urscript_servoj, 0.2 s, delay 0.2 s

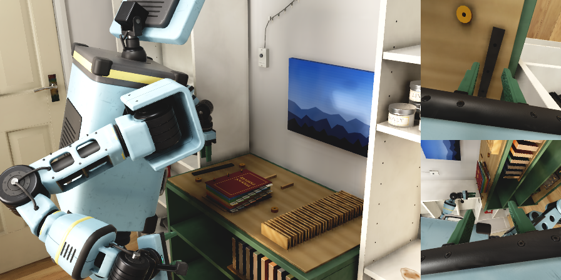R joints -59 -5 53 125 -54 86 143, 25 -339 177, 69 65 -32, -3 -42 -91, 60. L joints 98 63 -111 98 -99 62 -139, 439 395 78, 0 0 -100, -6 100 0, 40. Torso joints 478. Base. Camera -281 -1275 817, 38 86 -34, 91 -42 -4
servoj([-1.0315, -0.0954, 0.9262, 2.1737, -0.9371, 1.4935, 2.4934]) # right
rq_move(116) # right
servoj([1.7163, 1.1024, -1.9397, 1.7102, -1.7196, 1.0888, -2.4287]) # left
rq_move(162) # left
set_torso([0.478])
set_base([0.000, 0.000, 0.0000])

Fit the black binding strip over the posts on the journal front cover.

servoj([1.6204, 1.0448, -1.9494, 1.6150, -1.7441, 0.9943, -2.4488]) # left
set_base([0.000, 0.000, -0.0002])
